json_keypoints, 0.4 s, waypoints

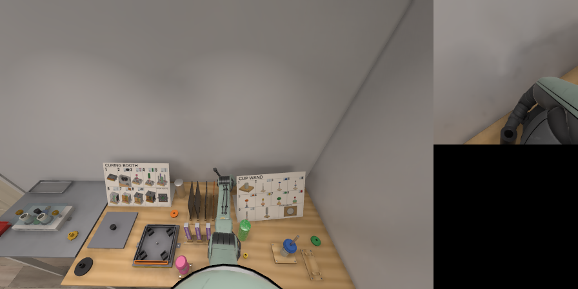R 770 77 66, 22 46 -86, 67 -71 -21, 6, tips 22 37 128, 24 73 131, 8 52 78, -13 49 70. Head 9 40. Camera 114 13 979, 76 12 -64, 16 -99 0
{"arm": {"points": [743.4, 21.7, 169.6, 760.7, 85.9, 68.9, 778.4, 67.2, 63.4], "thumb": [22.5, 37.0, 128.1], "index": [24.0, 72.9, 130.8], "middle": [8.1, 51.9, 78.5], "ring": [-13.5, 49.5, 70.5]}, "head": [0.158, 0.698]}

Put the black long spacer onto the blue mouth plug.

{"arm": {"points": [750.6, 31.5, 272.1, 775.1, 83.4, 166.2, 786.3, 67.2, 162.8], "thumb": [22.7, 41.9, 126.7], "index": [25.0, 66.9, 127.8], "middle": [8.1, 53.4, 76.4], "ring": [-13.5, 52.2, 66.8]}}
